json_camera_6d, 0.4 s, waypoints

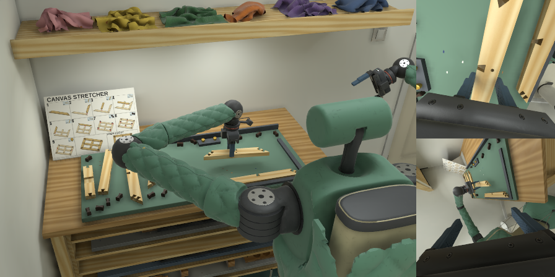R 648 -190 1776, -85 52 12, 50 71 49, 110. L 101 55 1862, -1 84 54, 14 54 -83, 44. Base. Camera 1168, 0 -84 -55
{"right": {"position": [0.648, -0.190, 1.776], "rotation": [-0.175, -0.476, 0.862, 0.504, 0.709, 0.494], "gripper": 0.110}, "left": {"position": [0.101, 0.055, 1.862], "rotation": [0.990, -0.067, 0.122, 0.139, 0.537, -0.832], "gripper": 0.044}, "base": [0.000, 0.000, 0.000]}

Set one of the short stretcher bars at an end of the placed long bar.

{"right": {"position": [0.648, -0.190, 1.776], "rotation": [-0.175, -0.476, 0.862, 0.503, 0.709, 0.494], "gripper": 0.110}, "left": {"position": [0.164, 0.051, 1.870], "rotation": [0.838, -0.293, 0.461, 0.546, 0.456, -0.703], "gripper": 0.033}, "base": [0.000, 0.000, 0.000]}
